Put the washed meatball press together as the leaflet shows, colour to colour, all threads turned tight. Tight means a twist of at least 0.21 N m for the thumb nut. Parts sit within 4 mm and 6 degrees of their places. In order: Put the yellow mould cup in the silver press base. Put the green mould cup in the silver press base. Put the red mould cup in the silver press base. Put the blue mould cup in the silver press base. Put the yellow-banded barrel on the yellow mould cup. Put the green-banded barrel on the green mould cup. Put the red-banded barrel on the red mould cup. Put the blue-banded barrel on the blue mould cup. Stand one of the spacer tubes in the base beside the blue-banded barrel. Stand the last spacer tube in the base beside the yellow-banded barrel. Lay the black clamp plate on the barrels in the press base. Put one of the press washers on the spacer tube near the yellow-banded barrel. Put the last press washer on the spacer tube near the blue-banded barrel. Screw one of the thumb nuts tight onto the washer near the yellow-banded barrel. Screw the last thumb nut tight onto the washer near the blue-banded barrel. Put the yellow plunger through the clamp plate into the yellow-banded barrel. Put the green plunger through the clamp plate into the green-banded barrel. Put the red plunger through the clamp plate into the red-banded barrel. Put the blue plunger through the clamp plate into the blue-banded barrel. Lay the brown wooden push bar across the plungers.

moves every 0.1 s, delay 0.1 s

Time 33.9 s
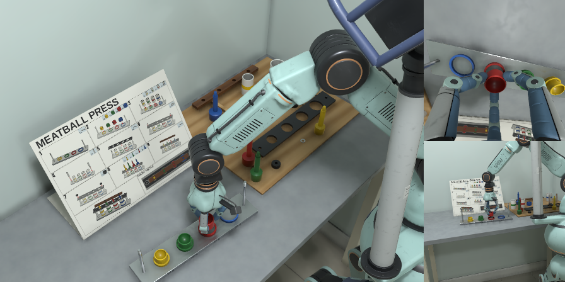C547 R498771431500600500407500464033t500478646i522513646m477513646e563652441

hold
hold
R500503501
R501506501500500501500
R501507500
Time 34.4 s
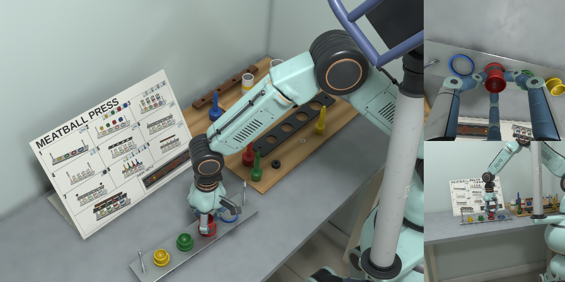C547 R498773431499600500407500464033t500478646i522513646m477513646e563652441

R501507500
R501508500
R501508500
R500507500
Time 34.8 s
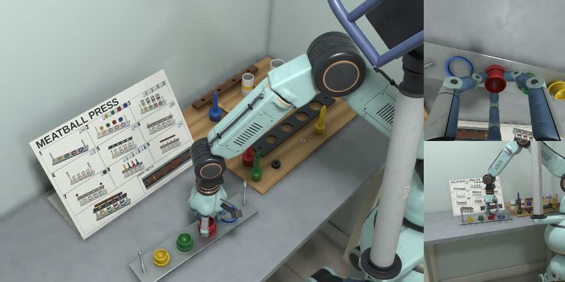C547 R498776431499600500407499464033t500478646i522513646m477513646e562654441

R500505500m520490491
R500503500500501501500
hold
R500501500500500500500
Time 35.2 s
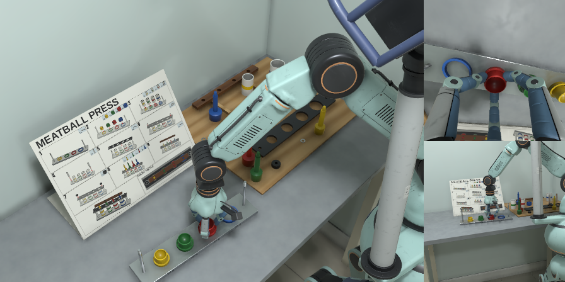C547 R498777431498600500407498464033t500478646i522513646m477513646e561654441

hold
Rt500511495i485492493m515492493
Rt500504499i495497498m505497498
Rt500499500i501500500m499501500
Rt500497500i503501500m497502500
Rt500495500i504502500m496502500
Rt500488500i509505500m491505500
Ri507504500m494504500
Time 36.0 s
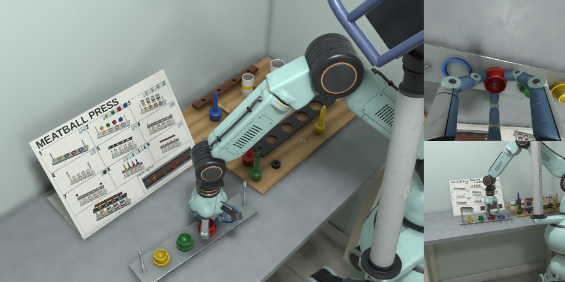C547 R498777431499600500407499464042t500473646i526515646m473515646e561654441

Ri504503500m497502500
Rt500498500i501501500
hold
R500498500
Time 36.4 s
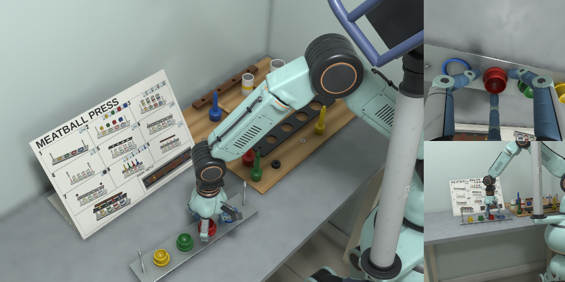C547 R498777431499600500407499464056t500464646i531518646m469518646e561654441

R500490500
R500481502
R501475513500502500500
R503475526500504500500
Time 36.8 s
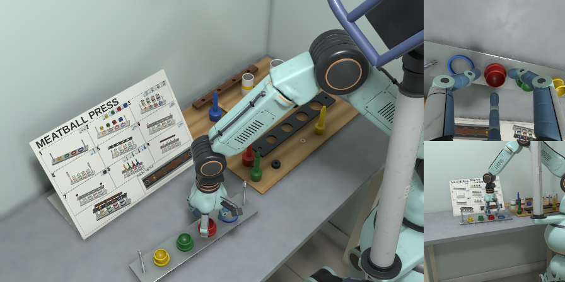C547 R498770433499600500406499465056t500464646i531518646m469518646e565650442

R504480538500506500500
R505485547500507499500
R505487550500508499500
R505488550500510500500
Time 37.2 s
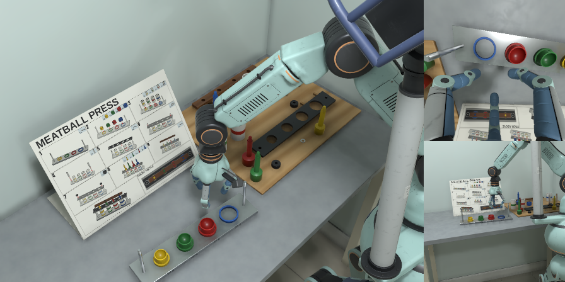C547 R500763452499600500403499475056t500464646i531518646m469518646e570647451

R506487551500511500500
R506487551501511500500
R506488551501511500500
R507490550500511499500
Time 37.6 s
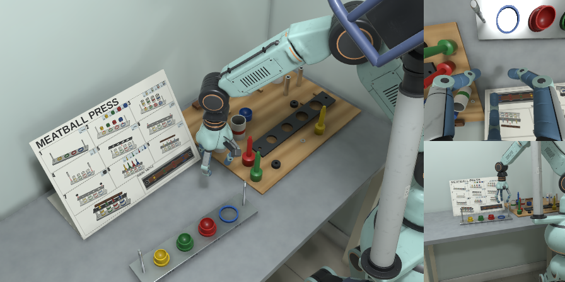C547 R503757474499600500400499491056t500464646i531518646m469518646e574646459

R507491551500511499500
R509492550501512499500
R511494550501512500500
R513496550501511500500
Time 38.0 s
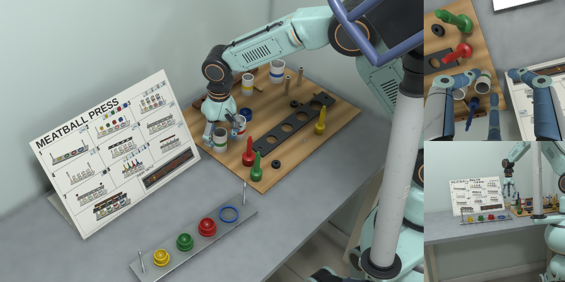C547 R506754493500600500400500507056t500464646i531518646m469518646e576647465

R516500550500511500500
R518503548500511500500
R521507547501511499500
R523510545501510499500
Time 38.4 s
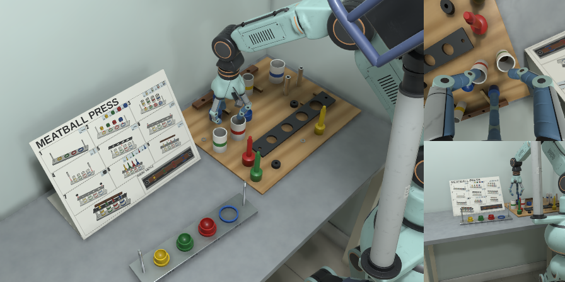C547 R513754515500600499403500523056t500464646i531518646m469518646e578649474

R526514543500509500500
R526515541500508500500
R523517535501507500500
R518518528501506500500
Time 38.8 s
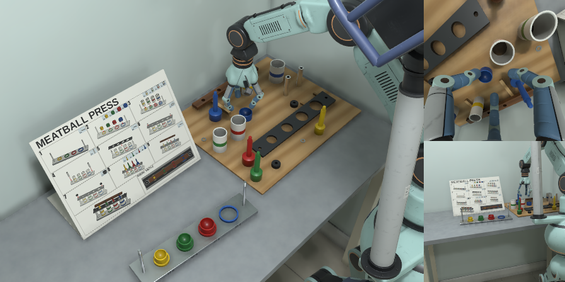C547 R525762535500600499407500537056t500464646i531518646m469518646e581655485

R511517518
R504515507
R501509502
hold
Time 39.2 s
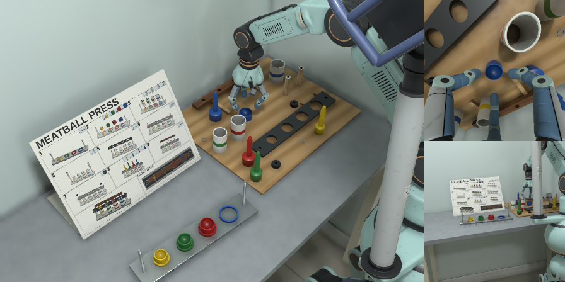C547 R528768540500600500408500540056t500464646i531518646m469518646e581658489

hold
R500500500
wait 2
R500508500
R501517500
R501520500
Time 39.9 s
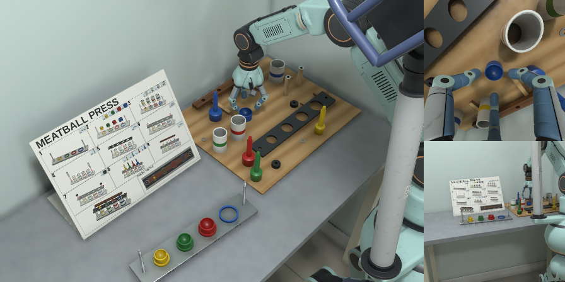C547 R529770540500600500408500540056t500464646i531518646m469518646e580660489

R500519500
R500515500
R500510500
R500506500
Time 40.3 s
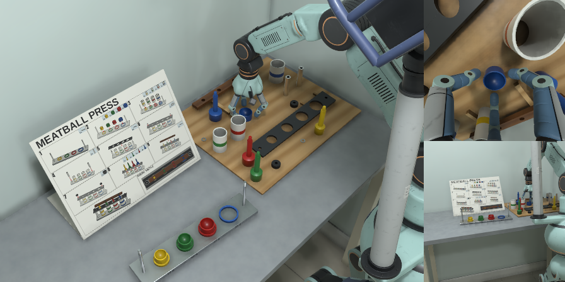C547 R529777540500600500408500540056t500464646i531518646m469518646e579663491

hold
hold
hold
Rt500504500i496498500m503498500
hold
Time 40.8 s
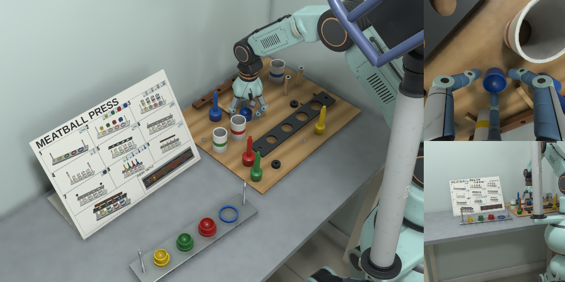C547 R529778540500600500408500540056t500464646i531518646m469518646e579663491

Rt500504500i496498500m503498500
Rt500504500i497498500m503498500
Rt500504501i497498501m503498501
Rt500504501i497498501m503498501
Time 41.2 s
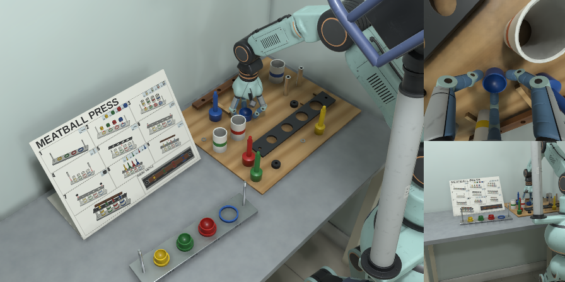C547 R529778540500600500408500540044t500470646i526515646m473515646e579663491

Rt500504500i496497500m504498500
Rt500506500i495497500m505498500
Rt500504498i495497498m504498498
Rt500510496i488493494m512493495
Rt500515493i480488490m519488491
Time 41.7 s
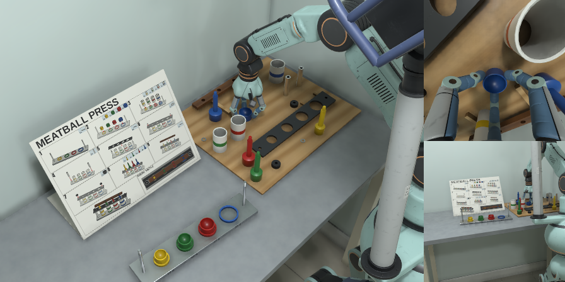C547 R529778540500600500408500540040t500473647i524514648m475515647e579663491

Rt500517493i479487489m521488490
R500495500i480488490
R500486500
R500474497
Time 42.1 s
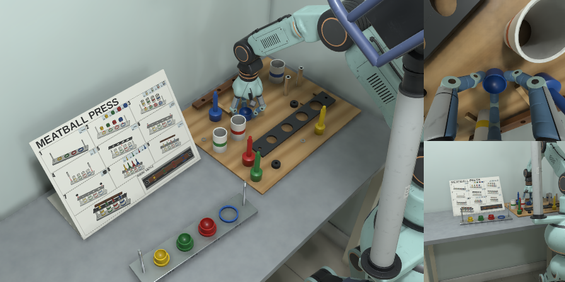C547 R529777540500600500408500540038t500474646i523514646m476514646e579662491

R499464492m520488490
R497460484500499500500
R496461474500497499500
R494465465500495499500
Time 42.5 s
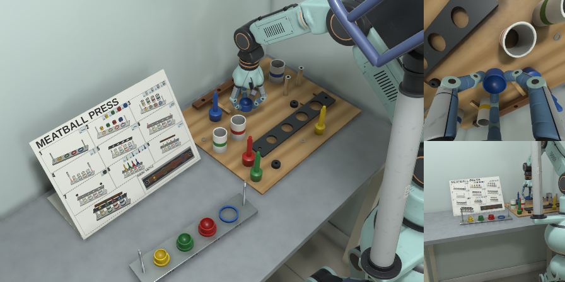C547 R528764536500600500408500539038t500474646i523514646m476514646e582655486

R493471458499495500500
R492475455499495500500
R492477454499495500500
R492479452499494500500
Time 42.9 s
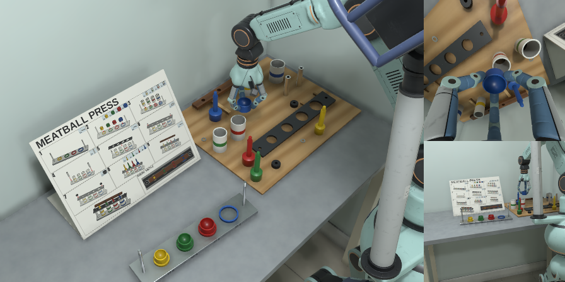C547 R525750519500600500405500532038t500474646i523514646m476514646e586644475

R492481452500494500500
R492484451500494499500
R492487450499493499500
R491490450499493500500
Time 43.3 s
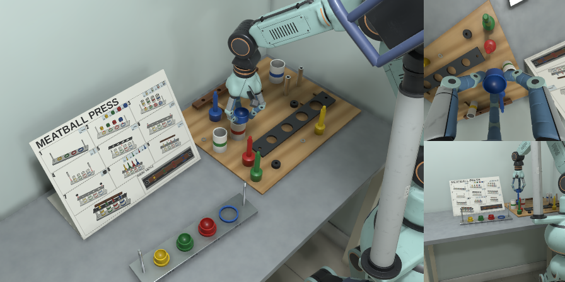C547 R521741495500600501403500523038t500474646i523514646m476514646e591636462

R491493449499493500500
R491497448499493500500
R491501448499494500500
R491505449499494500500
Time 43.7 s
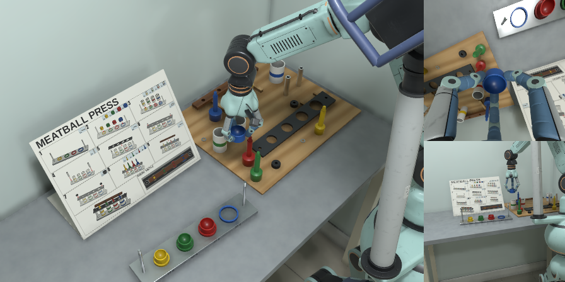C547 R518739476500600501401500513038t500474646i523514646m476514646e592634456

R492509450499494500500
R492516453499494500500
R493525457499494500500
R494536465499495500500
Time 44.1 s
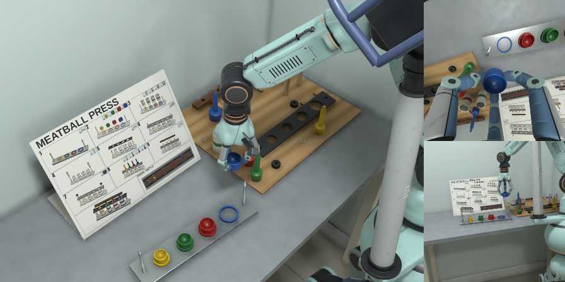C547 R514744452500600501400500503038t500474646i523514646m476514646e586635449

R495543475499495500500
R497545486499496500500
R499542493500497501500
R500535498500498501500
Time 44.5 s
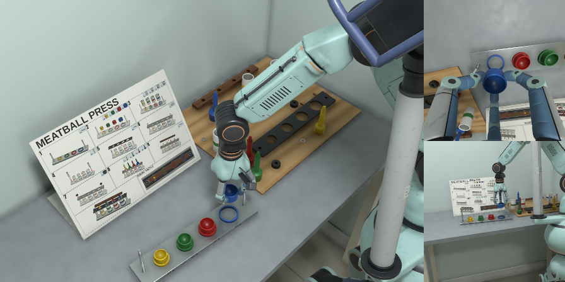C547 R512762442501600500400501497038t500474646i523514646m476514646e575642447

R500525500
R500515500
R500505500
Ri479489490m520487490
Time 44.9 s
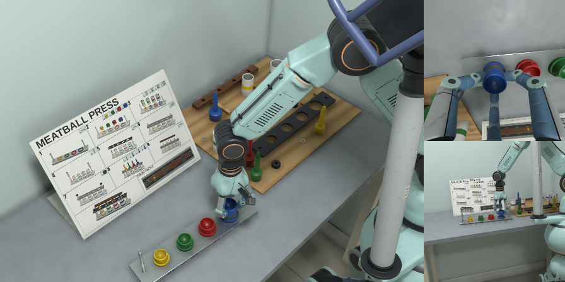C547 R512772442500600500400500495038t500474646i523514646m476514646e571645447

hold
hold
hold
R500503500t500511496i486492494m514491494
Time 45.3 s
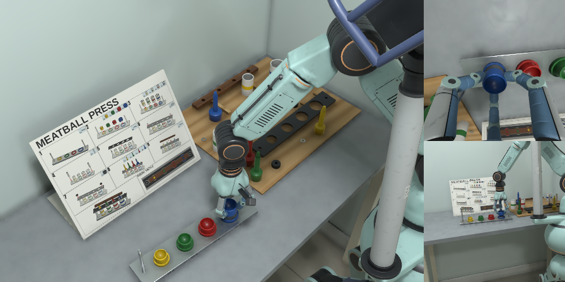C547 R512772442500600500400500495038t500474646i523514646m476513646e571645447

R500506500
R500507501
R500507501
R500507500
